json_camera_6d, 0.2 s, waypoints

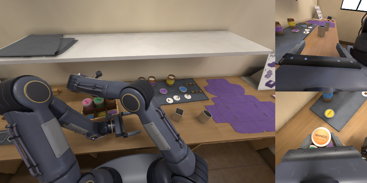R -196 6 658, 37 19 91, 80 44 -42, 66. L -10 172 568, 95 -11 30, 28 69 -66, 110. Base. Head -8 46. Camera 635, 0 -69 -73
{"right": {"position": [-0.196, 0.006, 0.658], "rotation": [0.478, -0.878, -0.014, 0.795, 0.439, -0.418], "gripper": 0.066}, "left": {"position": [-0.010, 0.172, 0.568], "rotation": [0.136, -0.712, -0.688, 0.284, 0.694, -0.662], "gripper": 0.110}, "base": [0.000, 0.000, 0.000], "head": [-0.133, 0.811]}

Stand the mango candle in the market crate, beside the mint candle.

{"right": {"position": [-0.196, 0.030, 0.684], "rotation": [0.477, -0.879, -0.013, 0.796, 0.438, -0.418], "gripper": 0.057}, "left": {"position": [-0.010, 0.171, 0.568], "rotation": [0.138, -0.712, -0.689, 0.284, 0.695, -0.661], "gripper": 0.110}, "base": [0.000, 0.000, 0.000], "head": [-0.131, 0.811]}
